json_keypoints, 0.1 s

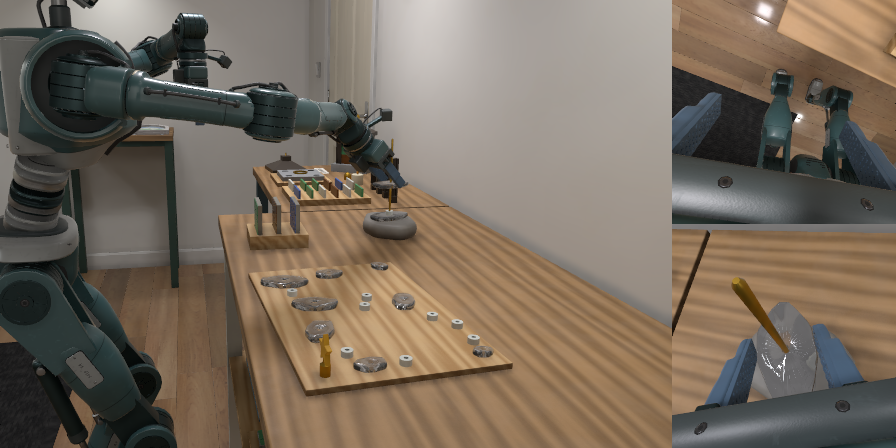R 702 -99 126, 69 13 -71, 18 -98 1, 53. L 309 170 250, 0 0 -100, 0 -100 0, 110. Base. Camera 19 -1359 387, 39 89 -25, 92 -39 2
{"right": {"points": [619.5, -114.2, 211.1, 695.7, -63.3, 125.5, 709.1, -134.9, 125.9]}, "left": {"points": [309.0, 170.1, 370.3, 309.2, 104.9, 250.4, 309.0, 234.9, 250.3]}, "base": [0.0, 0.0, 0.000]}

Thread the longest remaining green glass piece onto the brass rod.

{"right": {"points": [619.4, -113.9, 175.1, 696.8, -69.3, 89.5, 707.9, -128.4, 89.8]}, "left": {"points": [309.0, 170.0, 370.3, 309.1, 104.9, 250.4, 308.9, 234.9, 250.3]}, "base": [0.0, -0.1, 0.000]}
